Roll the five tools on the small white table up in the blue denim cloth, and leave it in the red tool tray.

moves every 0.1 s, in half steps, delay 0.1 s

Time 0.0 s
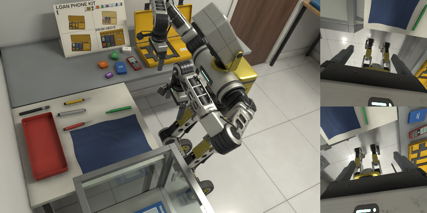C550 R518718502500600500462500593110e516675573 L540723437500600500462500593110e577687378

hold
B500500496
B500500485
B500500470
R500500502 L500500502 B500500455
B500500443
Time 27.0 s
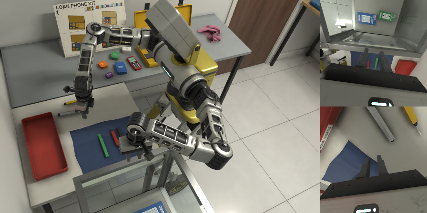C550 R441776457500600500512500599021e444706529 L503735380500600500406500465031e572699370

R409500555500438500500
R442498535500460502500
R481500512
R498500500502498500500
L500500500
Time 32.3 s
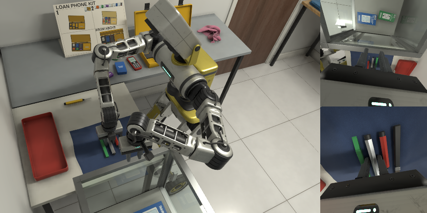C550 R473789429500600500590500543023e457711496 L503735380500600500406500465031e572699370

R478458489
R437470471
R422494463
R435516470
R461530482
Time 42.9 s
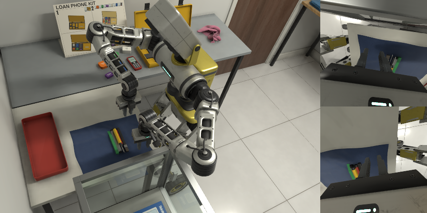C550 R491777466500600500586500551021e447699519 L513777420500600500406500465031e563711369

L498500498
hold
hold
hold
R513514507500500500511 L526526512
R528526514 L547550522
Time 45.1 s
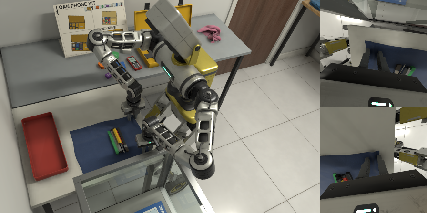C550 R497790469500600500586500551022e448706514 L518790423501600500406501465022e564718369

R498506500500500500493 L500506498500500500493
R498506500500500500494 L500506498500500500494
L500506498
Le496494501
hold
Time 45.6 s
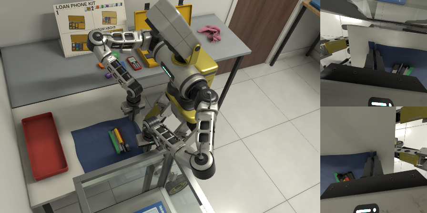C550 R497790469500600500586500551007e448706513 L518790422499600500406500465005e564718369

hold
hold
hold
hold
hold
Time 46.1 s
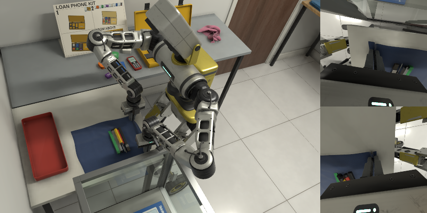C550 R497790469500600500586500551007e448706513 L518790422499600500406500465005e564716369

hold
hold
hold
hold
hold
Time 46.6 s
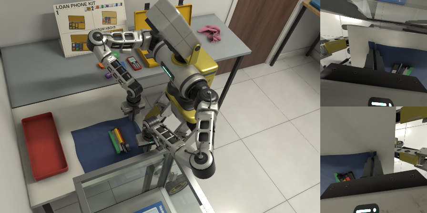C550 R497790469500600500586500551007e448706513 L518790422499600500406500465005e564716369

hold
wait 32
R484484497 L488484491
R469462492 L475462483
R460448484500500500495 L465450481500500500495
R459448481 L461448480
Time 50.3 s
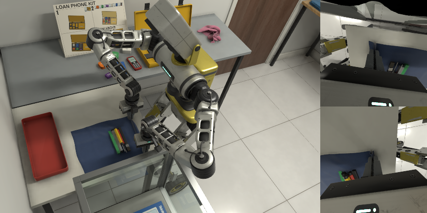C550 R494786468500600500586500551003e447704516 L516786421500600500406500465003e564715369

R452454478 L455454479
R446464475 L450466477
R442480474 L446480475
R440494473 L444494472
R444510474 L446510473
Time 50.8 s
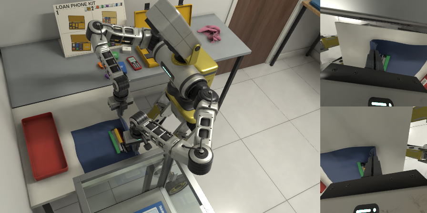C550 R480775462500600500586500551003e446699522 L503776415500600500406500465002e559710370

R450522475e500510492 L450520475e469502510
R459530481 L459528481
R468528485 L470528486
R483520492 L484518490
L495506497
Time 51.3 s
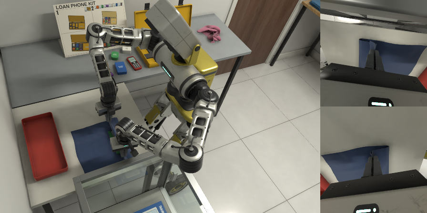C550 R468781456500600500586500551003e446703521 L491781409500600501406500465002e552712372

hold
hold
hold
hold
R500500498500500500519 L500500500498500500520
R501500496 L496500501
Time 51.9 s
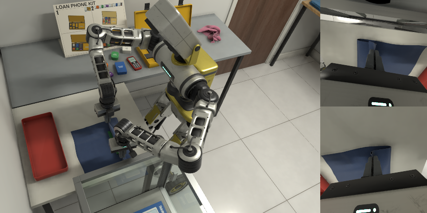C550 R468782456500600500586500551005e446703521 L490781408500600500406500465002e551712372

R497500495 L490502500500500500500
R487502493 L483502494
R470506486 L470506486
R455508479 L455508479
R443498472 L442498474
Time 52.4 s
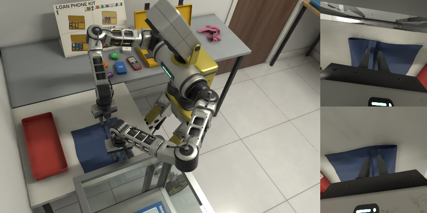C550 R463782453500600500586500551022e446704520 L485782406500600500406500465022e548712373

R435484468 L435484470
R424472464 L424472464
R414470460 L414470460e443486531
R409482457 L409480457
R412494459 L413492457
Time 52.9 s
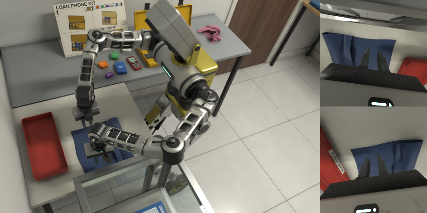C550 R443777443500600500586500551022e447706515 L465777397500600500406500465022e536712379

R446500475 L446500475
R481500492 L481502492
hold
hold
R500530498500500500510 L498528498500500500510
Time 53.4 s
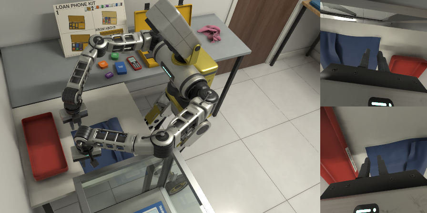C550 R433777439500600500586500551022e450709508 L455777392500600500406500465022e527713385

R500556500 L496554497
R500562500 L498562498
R500548500 L500550500
R502534500 L500534502
R500520500 L500520500
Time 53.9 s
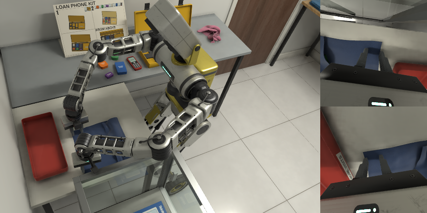C550 R434788439500600500586500551032e450715507 L455788392500600500406500465032e526719386

hold
R500506500
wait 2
R500506500500500500490 L500506500500500500490
R500506500500500500490 L500506500500500500490
R500506502502502500490 L500506498500500498490
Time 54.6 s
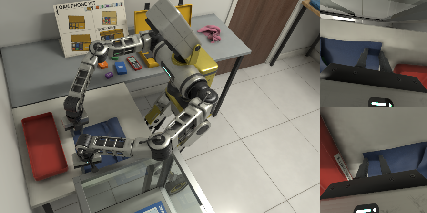C550 R434790439500600499586501551022e450716506 L455790392499600500406499465022e525720386

R500506502502502498490 L500506498500500498490
R498506502500500498494 L502506500500500498492
R500506502500500500494 L502506500500500500494
R500506502500500500495
hold
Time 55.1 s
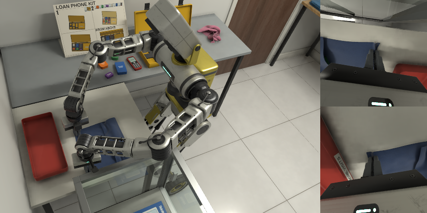C550 R434790439500600499586501551004e450716506 L455790392499600500406499465004e525720386

hold
hold
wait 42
R505472507 L508472500e508476491
R514438513 L518438504
R523414515 L529412510500500500495
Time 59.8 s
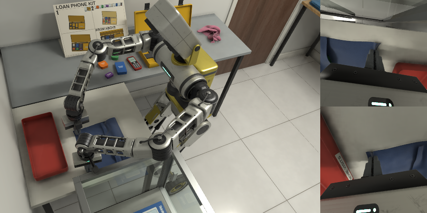C550 R434786439500600500586500551003e450715507 L456786392500600500406500465003e526718386

R537410518 L540410516
R552414525e495438534 L554414523
R567422532 L569420533
R580436539 L584434538e561460472
R589452543 L592452541
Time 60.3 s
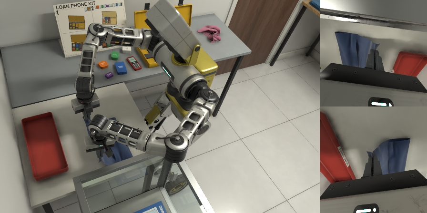C550 R446765445500600499586501551003e448699517 L468765398499600500406499465002e538707378

R597474546 L599474547
R599492547 L602492548
R597512545 L599512545
R589530543e502494500 L592530541e549508488
R580546539 L580546537e541512490
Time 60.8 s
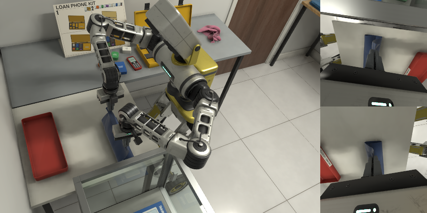C550 R473761458499600499586501551003e448692525 L496760411499600500406499465002e555703372

R569558533 L569558533
R550576523 L552576525
R532588515 L534588515
R518586510 L519586508
R511572506 L511574506
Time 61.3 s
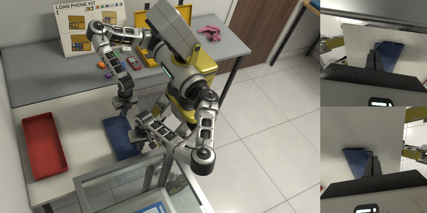C550 R487780465500600500586500551003e447698520 L510779418500600500406500465002e562710370

R505542503 L505542503
L502514500
hold
hold
R500500498500500500519 L500500500500500500520
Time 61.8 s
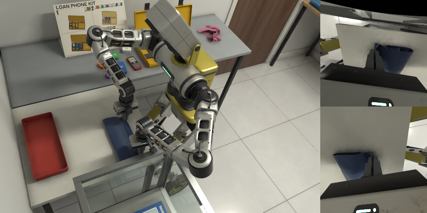C550 R488787466500600500586500551003e447704518 L511787418500600500406500465002e562715370

R503500496 L500500502
R508502500 L503500505
R513502505 L509500506
R520498510e504490493 L518498510
R522490511 L524490511
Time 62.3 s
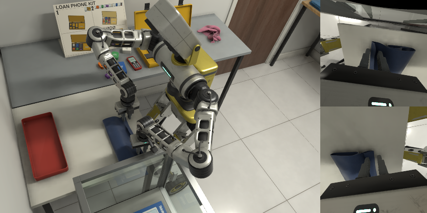C550 R491787466500600500586500551022e447704517 L512787419500600500406500465022e562715370

R513470507 L513472507
R493452496 L493454496
R455452479 L455452479e483470505
R424462464 L422462463e464472507
R407478456 L407476456e455484509
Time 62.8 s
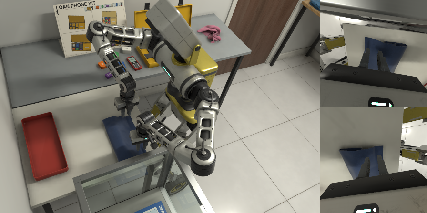C550 R489779465500600500586500551022e447698519 L511779419499600500406499465022e563711369

R410490459 L412490459e453494511
R446498475 L446496475
R482498490
L500502500
R500500500
